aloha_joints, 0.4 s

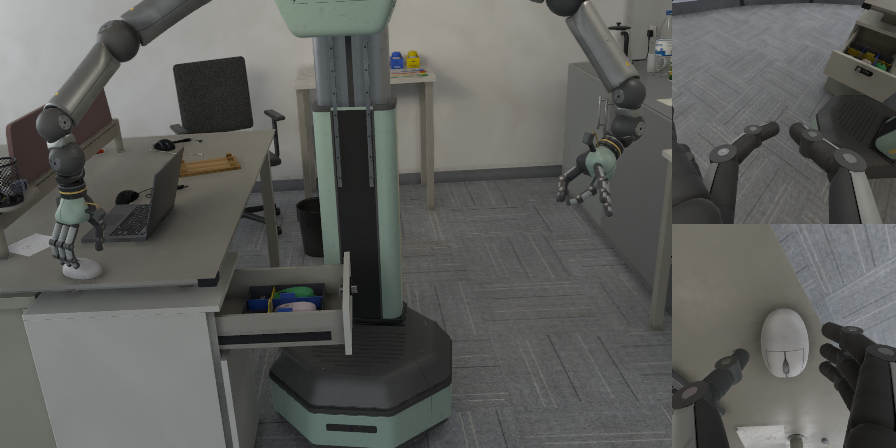R joints 25 60 -48 58 -59 -16 92, 404 -591 265, -2 -5 -100, 94 -34 0, 73, tips 0 -46 145, 23 46 147, 0 45 147, -23 45 147. L joints -49 62 3 65 -35 57 94, 210 537 326, 53 -63 -57, -77 -64 0, 10, tips 0 15 145, 23 -102 129, 0 -12 147, -23 -101 131. Torso joints 811. Base. Camera 1793 284 912, -91 -17 -38, -16 99 -6
[-0.854, 1.079, 0.057, 1.133, -0.615, 0.989, 1.634, 0.08, 0.000, 0.015, 0.145, 0.023, -0.102, 0.129, 0.000, -0.012, 0.147, -0.023, -0.101, 0.131, 0.434, 1.051, -0.836, 1.012, -1.038, -0.278, 1.612, 0.58, 0.000, -0.046, 0.145, 0.023, 0.046, 0.147, 0.000, 0.045, 0.147, -0.023, 0.045, 0.147, 0.811, 0.000, 0.000, 0.000]

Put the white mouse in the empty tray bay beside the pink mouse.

[-0.854, 1.079, 0.057, 1.133, -0.615, 0.990, 1.634, 0.08, 0.000, 0.015, 0.145, 0.023, -0.102, 0.129, 0.000, -0.013, 0.147, -0.023, -0.103, 0.129, 0.451, 0.971, -0.862, 0.871, -0.975, -0.264, 1.530, 0.57, 0.000, -0.045, 0.145, 0.023, 0.045, 0.147, 0.000, 0.043, 0.147, -0.023, 0.043, 0.147, 0.811, 0.000, 0.000, 0.000]
